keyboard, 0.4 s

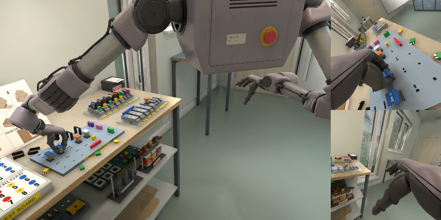R 346 444 1073, -48 81 35, -4 -42 91, 96, tips 15 -12 123, 26 105 124, 5 106 125, -16 106 122, -40 102 103. L -484 614 903, 0 100 0, -50 0 -86, 16, tips 15 -31 124, 22 -62 125, 5 -62 125, -12 -41 58, -27 -38 53. Base. Camera 655, -1 44 90, 100 3 0

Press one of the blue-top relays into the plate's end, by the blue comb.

L> d27 r43 w31 x15 little 0 -1 -2
